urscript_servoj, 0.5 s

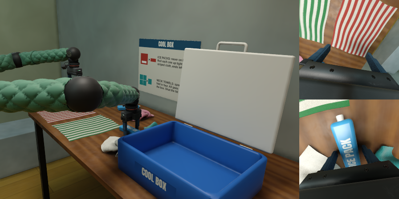R joints 111 67 -122 100 -84 76 -55, 751 -514 18, 0 0 -100, 100 -7 0, 75. L joints 96 29 -83 102 97 -98 74, 743 6 194, 0 0 -100, 0 100 0, 110. Torso joints 532. Camera -76 -1317 525, 74 61 -27, 64 -77 3
servoj([1.9391, 1.1640, -2.1316, 1.7504, -1.4720, 1.3194, -0.9622]) # right
rq_move(81) # right
servoj([1.6725, 0.5072, -1.4572, 1.7805, 1.6855, -1.7083, 1.2860]) # left
rq_move(0) # left
set_torso([0.532])

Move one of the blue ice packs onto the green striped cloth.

servoj([1.9395, 1.1612, -2.1327, 1.7510, -1.4769, 1.3233, -0.9605]) # right
rq_move(225) # right
